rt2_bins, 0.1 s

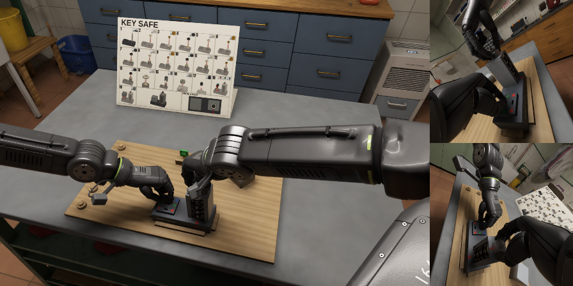R 449 -41 140, 0 0 -100, 62 78 0, 17, tips 5 25 103, 21 53 104, 6 57 105, -8 34 48, -18 34 44. L 452 42 58, -2 -32 -95, -48 84 -27, 0, tips 12 -40 101, 13 -48 105, 5 -37 58, -8 -34 51, -18 -34 46. Base. Camera 82 -174 638, 70 18 -69, 24 -97 -1

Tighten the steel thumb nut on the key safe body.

0 128 128 128 128 128 128 251 128 128 128 128 128 128 128 128 128 128 128 128 128 128 128 128 128 128 128 128 128 255 128 128 128 128 128 128 128 128 128 128 128 128 128 128 128 128 128 128
